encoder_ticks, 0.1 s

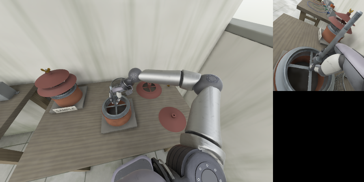R joints 110 56 70 110 -56 -45 -5, 446 -40 152, -27 25 -93, 61 79 4, 8, tips 14 29 104, 17 49 105, 3 49 105, -11 45 102. Torso joints 654. Base. Camera 122 -33 585, 61 -27 -75, -40 -92 0
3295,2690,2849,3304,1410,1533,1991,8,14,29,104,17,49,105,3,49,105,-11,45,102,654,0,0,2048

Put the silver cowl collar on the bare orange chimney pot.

3304,2688,2852,3300,1417,1521,1994,10,14,27,104,16,50,105,3,50,105,-11,47,102,654,0,0,2048
